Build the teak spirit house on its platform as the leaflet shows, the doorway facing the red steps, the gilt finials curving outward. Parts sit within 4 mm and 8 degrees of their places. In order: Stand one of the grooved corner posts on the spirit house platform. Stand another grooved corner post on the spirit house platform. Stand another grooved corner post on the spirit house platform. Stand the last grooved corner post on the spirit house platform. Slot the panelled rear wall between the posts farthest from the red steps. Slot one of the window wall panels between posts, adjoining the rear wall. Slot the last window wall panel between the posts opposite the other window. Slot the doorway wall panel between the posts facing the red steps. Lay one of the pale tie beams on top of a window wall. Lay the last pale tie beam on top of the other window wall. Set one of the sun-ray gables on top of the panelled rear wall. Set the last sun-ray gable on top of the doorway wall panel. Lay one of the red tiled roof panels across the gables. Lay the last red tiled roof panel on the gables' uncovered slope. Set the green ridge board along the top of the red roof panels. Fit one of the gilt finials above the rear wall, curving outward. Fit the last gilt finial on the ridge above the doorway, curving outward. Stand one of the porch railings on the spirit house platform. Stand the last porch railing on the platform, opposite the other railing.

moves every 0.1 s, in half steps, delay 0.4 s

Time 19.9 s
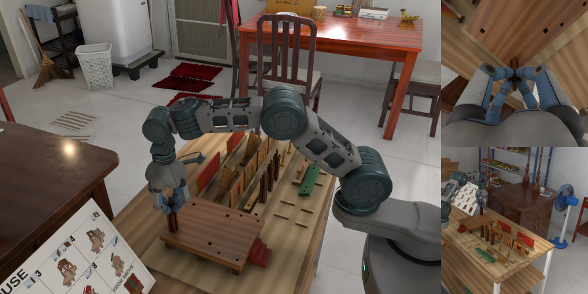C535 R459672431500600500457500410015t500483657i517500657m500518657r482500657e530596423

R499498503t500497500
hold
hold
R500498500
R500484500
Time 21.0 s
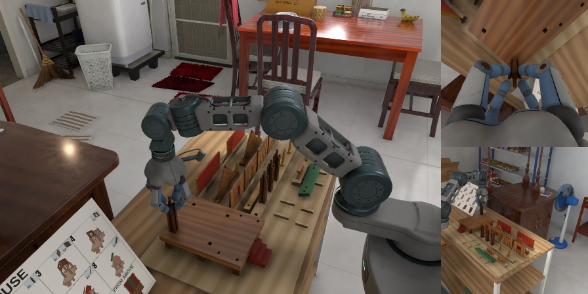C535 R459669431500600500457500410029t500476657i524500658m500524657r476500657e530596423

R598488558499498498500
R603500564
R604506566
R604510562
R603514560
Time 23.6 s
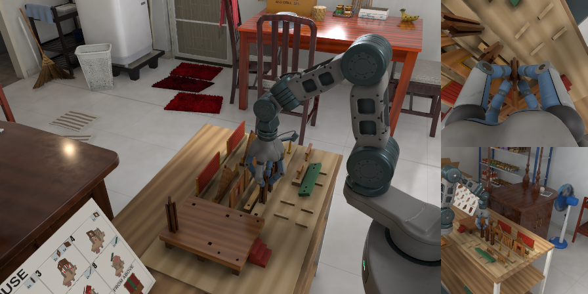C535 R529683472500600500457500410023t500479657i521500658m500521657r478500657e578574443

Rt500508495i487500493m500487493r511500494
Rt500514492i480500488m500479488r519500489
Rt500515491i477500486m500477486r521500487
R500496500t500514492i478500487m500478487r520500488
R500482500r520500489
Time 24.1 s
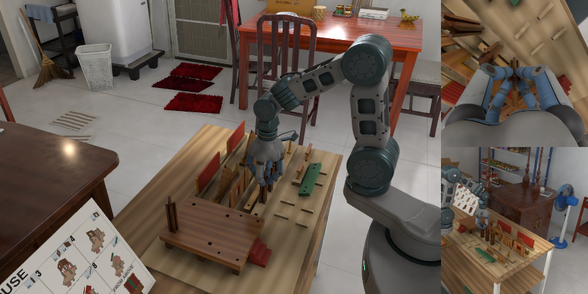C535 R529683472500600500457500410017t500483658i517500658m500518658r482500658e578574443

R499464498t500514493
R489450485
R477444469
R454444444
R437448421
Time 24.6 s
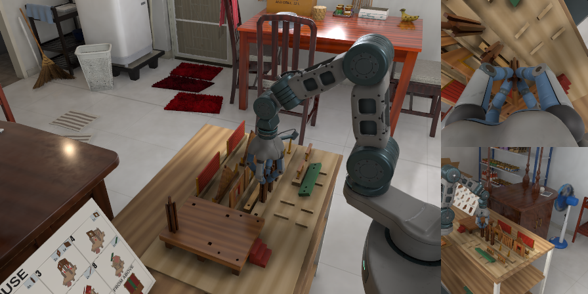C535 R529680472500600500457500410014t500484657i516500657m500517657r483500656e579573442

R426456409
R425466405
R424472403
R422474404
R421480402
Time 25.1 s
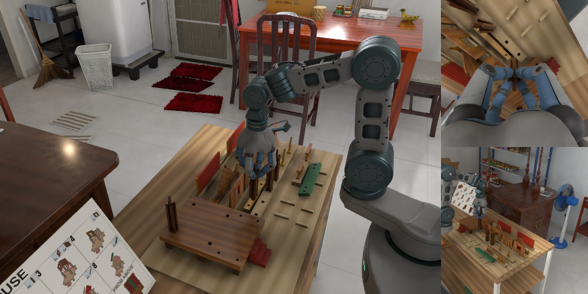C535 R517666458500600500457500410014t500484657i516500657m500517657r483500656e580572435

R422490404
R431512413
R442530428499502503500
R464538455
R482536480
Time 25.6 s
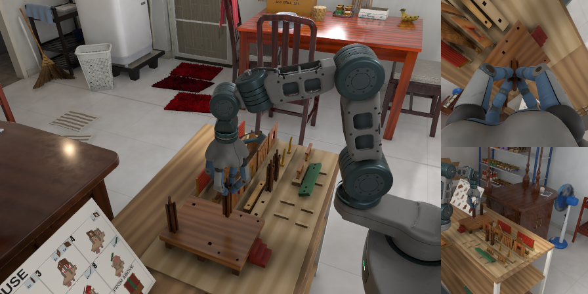C535 R497659432501600500457501410014t500484657i516500657m500517657r483500656e567574425

R496524495
hold
hold
hold
hold
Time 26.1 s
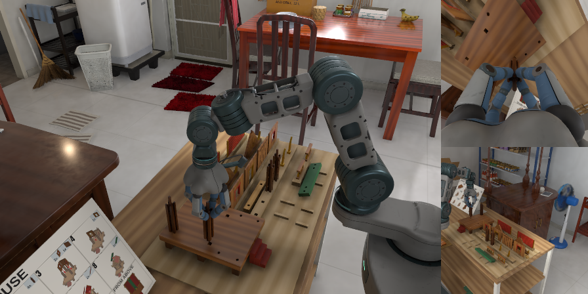C535 R485667418500600500456500410014t500484657i516500657m500517657r483500656e554577418

hold
R502510499
R502522499500498500500
R502528499
R502524499
R500514500
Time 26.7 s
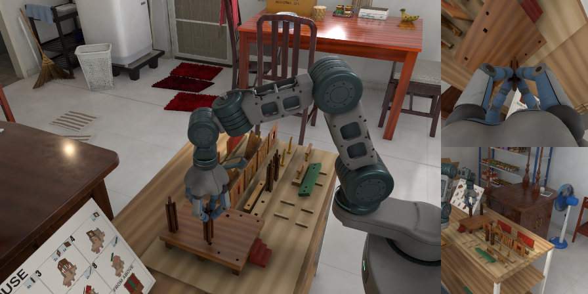C535 R485667418500600500456500410014t500484657i516500657m500517657r483500656e554577418

hold
hold
Rt500510495i483500491m500484492r515500492
Rt500503498i494500497m500494497r505500497
R501500502t500499500i501500500m500501500r499500500
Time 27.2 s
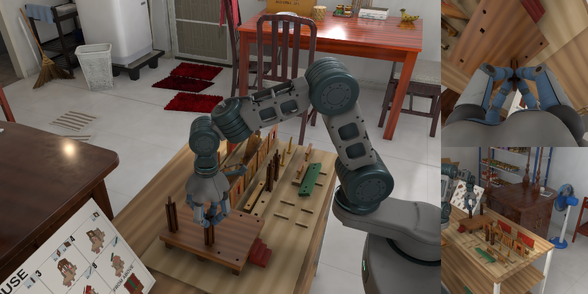C535 R486673418500600500457500410014t500484657i516500657m500517657r483500656e552578418

Rt500497500i503500500m500503500r497500500
Rt500495500i505500500m500505500r495500500
Rt500494500i507500500m500506500r494500500
Ri505500500m500504500r496500501
hold
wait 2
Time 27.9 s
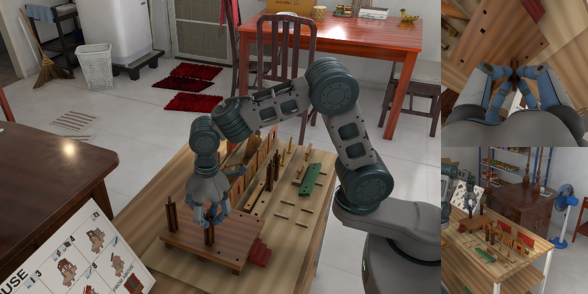C535 R486673418500600500457500410022t500479657i520500657m500521657r479500657e552578419

R500496500
R500482500
R500464500
R504440503
R511426510
R528434531
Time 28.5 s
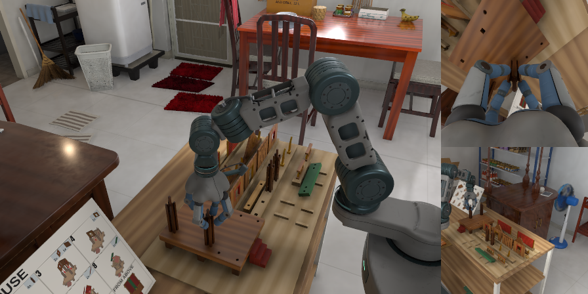C535 R486672418500600500457500410029t500476657i524500658m500524657r476500658e552578419

R545454554499498498500
R561478578
R568494594
R572504601
R571510604
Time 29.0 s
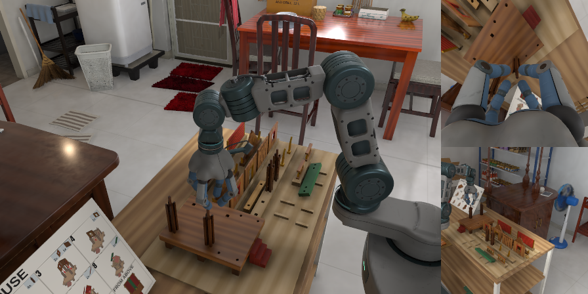C535 R490656423499600500457500409029t500476657i524500658m500524657r476500658e559575420

R568514603
R570514602
R572514601
R572518601502502499500
R571528599
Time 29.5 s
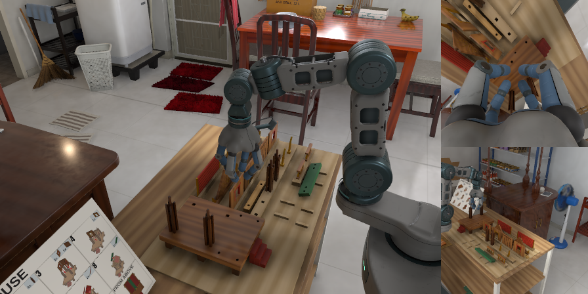C535 R508656449500600499458499409029t500476657i524500657m500524657r476500658e575572429

R566538595
R557554579
R543566559
R523568531
R510562511
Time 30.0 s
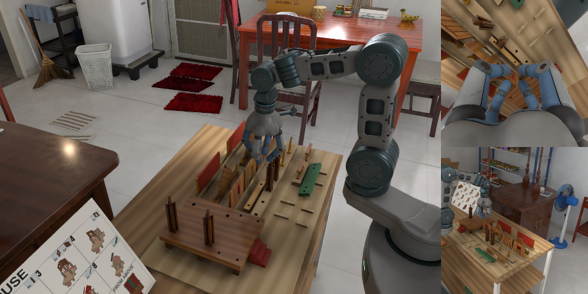C535 R528662475500600499458499409029t500476657i524500658m500524657r476500658e585572439

R501552502
R497540499
R500522500
hold
hold
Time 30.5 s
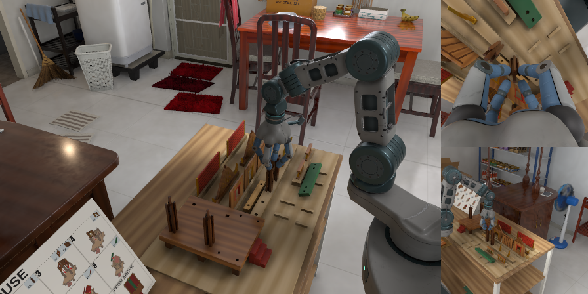C535 R536679486500600499458500409029t500476657i524500658m500524657r476500658e583574448

hold
Rt500504500i495500500m500496500r505500500
hold
Rt500504500i495500500m500496500r505500500
Rt500504500i495500500m500496500r505500500
Rt500504500i495500500m500496500r505500500
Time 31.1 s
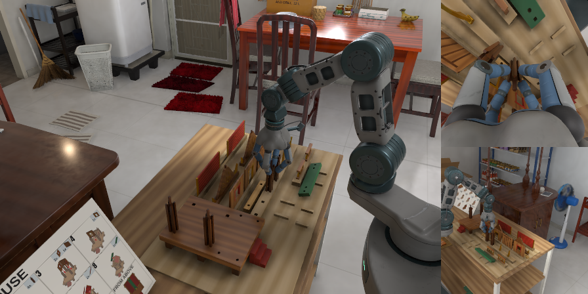C535 R536683486500600500458500409029t500476657i524500658m500524657r476500658e581575450

Rt500504500i495500500m500496500r503500500
Rt500501500i496500498m500497499r505500498
Rt500507496i487500493m500488494r514500493
Rt500512493i479500488m500480489r522500488
Rt500514492i477500486m500478487r524500486
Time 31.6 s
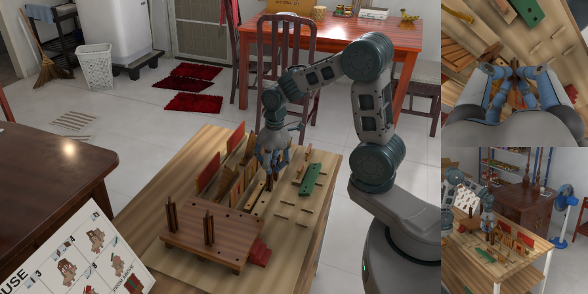C535 R536683486500600500458500409018t500482657i518500658m500519657r482500658e581575450

R500498500t500512493
R500484500
R497466499i478500487m500480488
R490450493r522500487
R479440488
R456432476500498500500
R435428464
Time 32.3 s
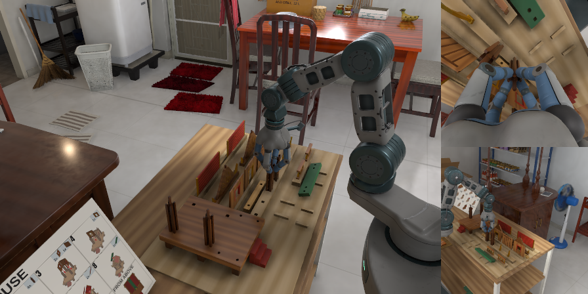C535 R536682486500600500458500409014t500483656i516500657m500517657r484500658e581574449

R417432455499498498500
R409440452499498498500
R403452453
R397466453
R393488455
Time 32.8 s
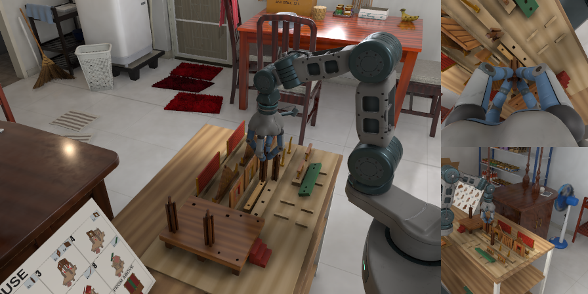C535 R527665482500600500458500409014t500484656i516500657m500517657r484500657e582573443

R391506456500502500500
R389520457
R393530460499502503500
R404540465499502503500
R423546472
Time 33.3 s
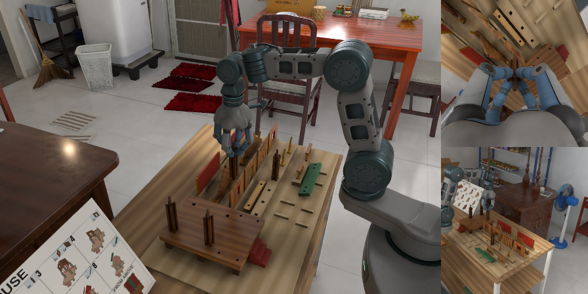C535 R501654469501600500459500409014t500484656i516500657m500517657r484500657e565577440

R452546483501502502500
R477538493
R493520499
hold
R500500500
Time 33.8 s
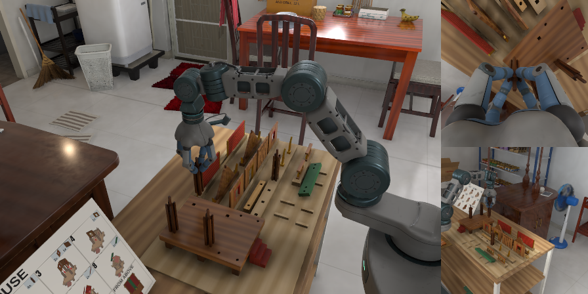C535 R474662459501600499457500410014t500484656i516500657m500517657r484500657e542588438

hold
hold
hold
R500512500
R498522501
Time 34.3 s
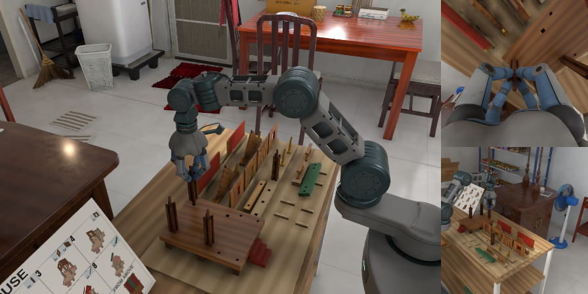C535 R471667458500600500457500410014t500484656i516500657m500517657r484500657e539591438

R497528499500498500500
R499524498t500511494r523500486
R502516499
hold
hold
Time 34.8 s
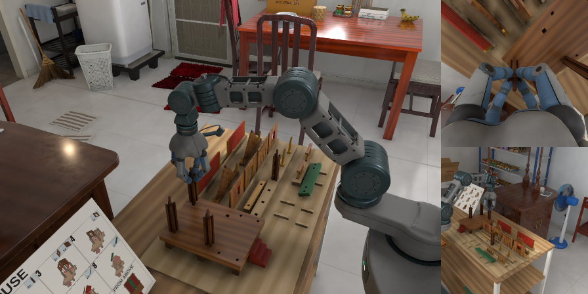C535 R471670459500600500457500410014t500484656i516500657m500517657r484500657e539591438

hold
Rt500506498i489500495m500490495r512500494
Rt500500501i501500500m500500501r501500500
R500502500t500498500i502500500m500502500r498500500
Rt500496500i504500500m500504500r496500500
Rt500496499r496500499
hold
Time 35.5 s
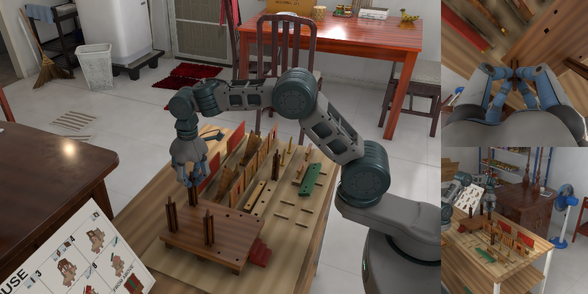C535 R471673458500600500458500409015t500483656i517500657m500517657r483500657e539592438

Rt500498500i503500500m500503500r496500500
Rt500499501i503500500
Rt500498501
hold
R500490500
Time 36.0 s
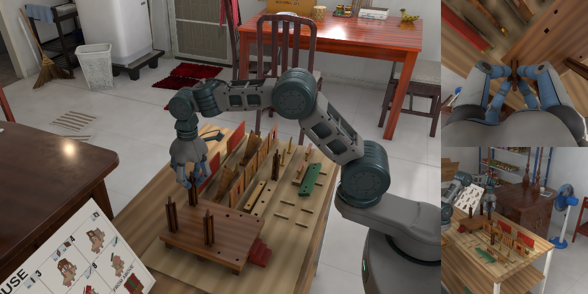C535 R471673458500600500458500409024t500478656i521500657m500521657r479500657e538592438

R500474500m500501500
R503452501
R510434502
R527432511
R552444522
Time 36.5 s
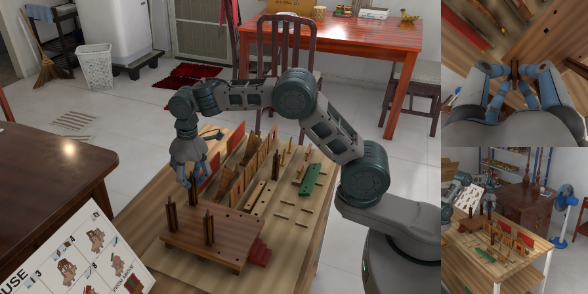C535 R471671458500600500457500409028t500476657i524500658m500523657r476500658e539592438

R578464539
R593486553
R600502563
R601510570
R599512571
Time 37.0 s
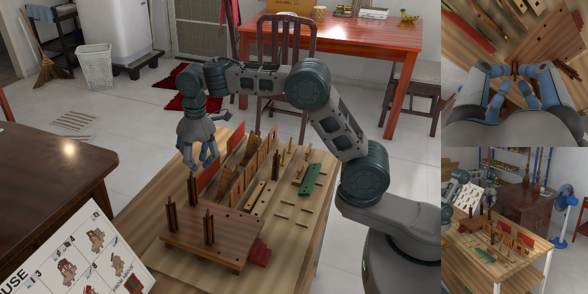C535 R479656462500600500458500409029t500476657i524500658m500524657r476500658e546586438

R601514570
R602516567
R603516564
R602522563
R601530561
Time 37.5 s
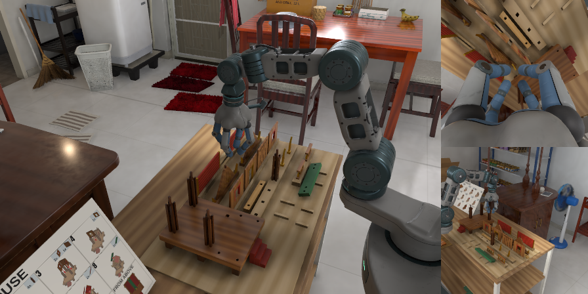C535 R506658479500600500458500409029t500476657i524500658m500524657r476500658e566577444

R591544552
R573558543
R546564527
R521562512
R508554503
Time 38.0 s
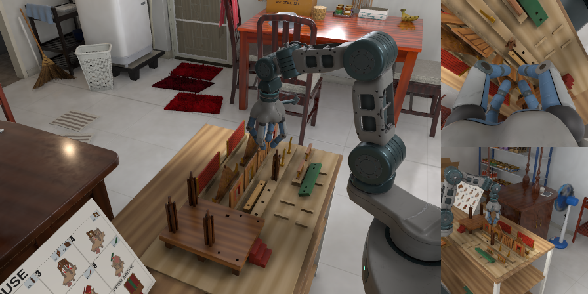C535 R534664496500600500458500409029t500476657i524500658m500524657r476500658e582574449

R502544499
R500530500
R500514500
hold
hold
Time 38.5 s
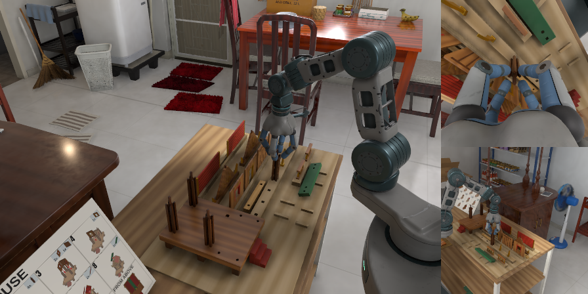C535 R543680501500600499458500409029t500476657i524500658m500524657r476500658e584576456

hold
Rt500504500i495500500m500496500r505500500
hold
Rt500504500i495500500r505500500
Rt500504500i495500500m500496500r505500500
Rt500504500i495500500m500496500r505500500
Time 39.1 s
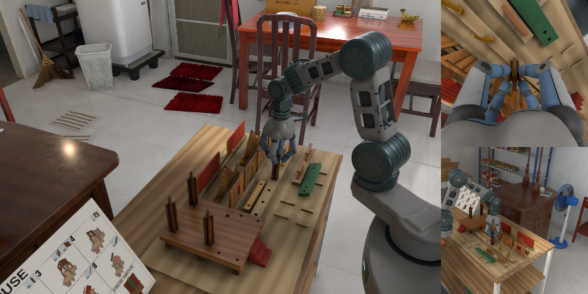C535 R543683501500600500458500409029t500476657i524500658m500524657r476500658e582576457

Rt500504501i499500500m500496501r501500500
Rt500502499i495500498m500497499r505500498
Rt500507496i487500493m500489494r514500493
Rt500512492i478500488m500481488r522500488
Rt500514492i476500486m500479487r524500486
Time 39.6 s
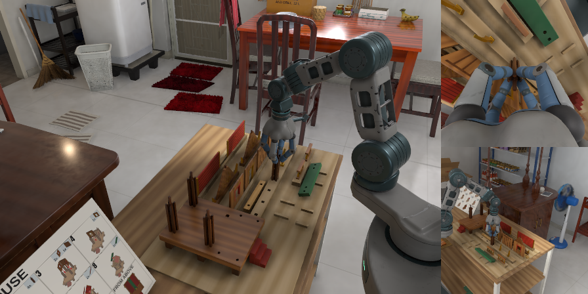C535 R542683501500600500457500409018t500482657i518500658m500519657r482500658e582576457

R500490500i477500487
R500472500r522500487
R494456492
R483444477
R464442455
R443446430
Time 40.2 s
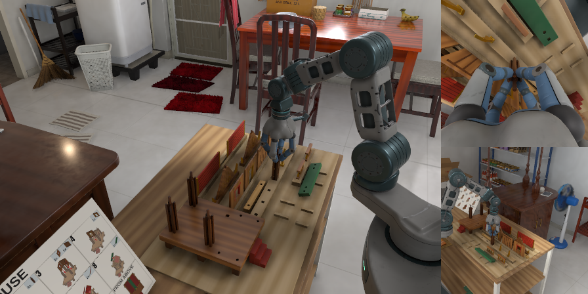C535 R543682501500600500457500409014t500484656i516500657m500517656r483500657e583576457

R429452410
R423460401
R423468401
R423472401
R422478400
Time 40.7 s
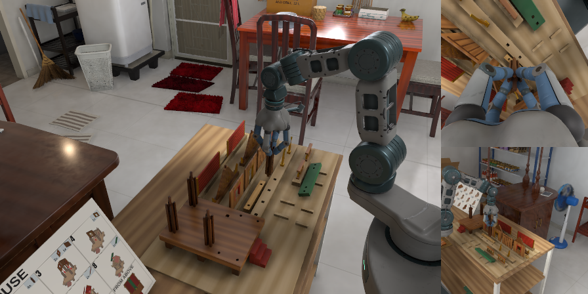C535 R533667489500600500457500410014t500484656i516500657m500517656r484500657e584574448

R421484398
R425500405
R432520415
R451536437
R472540464
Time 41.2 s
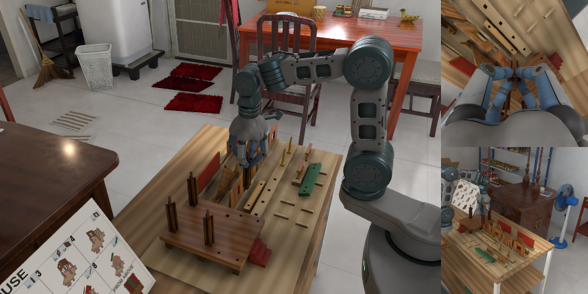C535 R512659462500600500457500410014t500484656i516500657m500517656r484500657e577573436

R491530486
R499514498
hold
hold
hold
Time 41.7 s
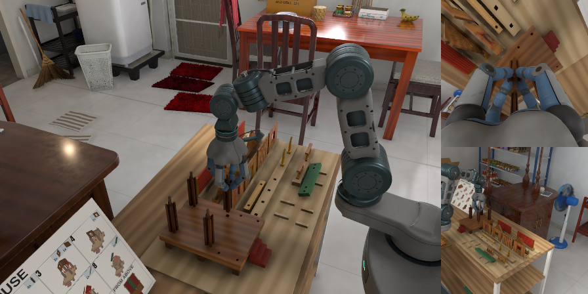C535 R499666445501600500457500409014t500484656i516500657m500517656r484500657e564575430

hold
R500512500500502500500
R500522500
R500526500
R500524500
R500514500
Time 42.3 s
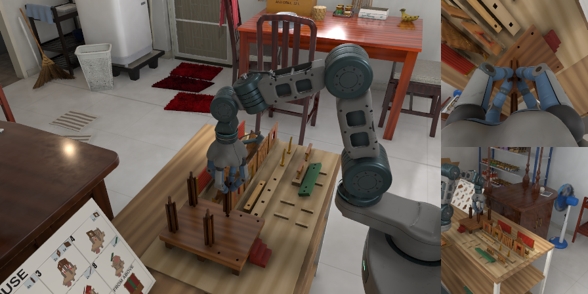C535 R499667445500600500457500409014t500484656i516500657m500517656r484500657e564575430

hold
hold
Rt500509496i483500491m500485492r517500491
R501500502t500503498i494500497m500495497r506500497
Rt500499500i501500500m500501500r499500500
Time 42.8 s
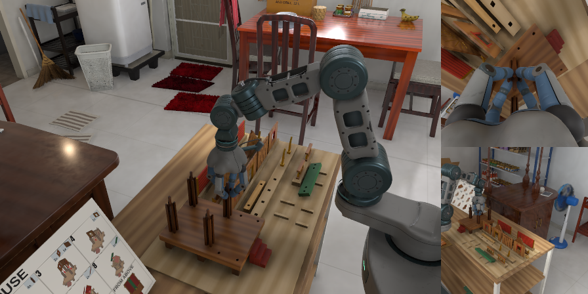C535 R498673445500600500457500410014t500484656i516500657m500517656r484500657e561576431

Rt500497500i503500500m500503500r497500500
Rt500495500i505500500m500505500r495500500
Rt500492500i509500499m500508500r491500499
Ri507500500m500506501r493500500
Rt500496501r496500500
Ri501500500
hold
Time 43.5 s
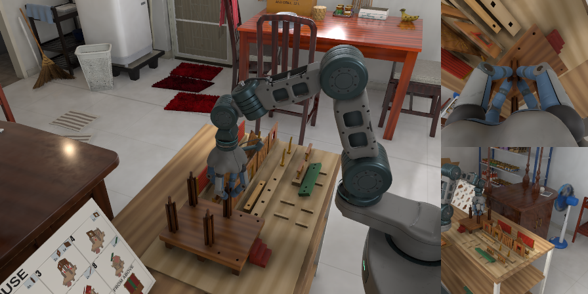C535 R499673446500600500457500410021t500480657i520500658m500520657r480500658e562576431

R500496500
R500482500
R500464500500502500500
R502440508500504500500
R507426519500506500500
R518436543500512500500
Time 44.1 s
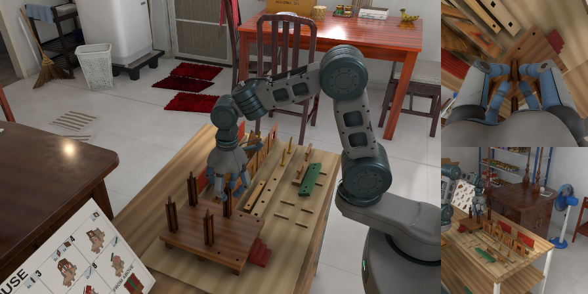C535 R499673446500600500457500410033t500474658i526500657m500526658r474500657e562576431

R527458567500520500500
R536484591500524500500
R544504608500526500500
R546518613499528498500
R546528613500528500500
